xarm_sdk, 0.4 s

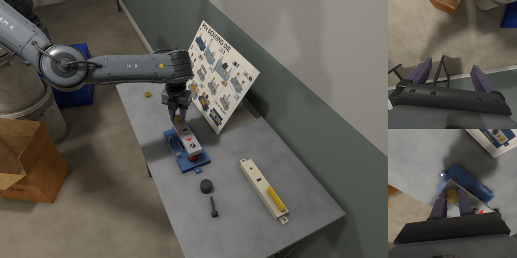R 492 -433 119, 0 0 -100, 66 -75 0, 29. L 151 220 153, 0 0 -100, 48 88 0, 94. Base. Camera 215 -1030 818, 32 56 -76, 86 -51 -1
right.set_servo_cartesian([492.2, -433.1, 118.9, -179.8, 0.0, 41.1])
right.set_gripper_position(262)
left.set_servo_cartesian([150.7, 220.2, 152.9, 180.0, -0.1, 151.5])
left.set_gripper_position(850)
base.move(0.0, 0.0, 0.0)

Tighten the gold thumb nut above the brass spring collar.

right.set_servo_cartesian([491.9, -433.0, 118.7, -179.8, 0.0, -7.7])
right.set_gripper_position(174)
left.set_servo_cartesian([150.4, 220.3, 153.0, 180.0, -0.1, 151.5])
base.move(0.1, 0.0, 0.0)
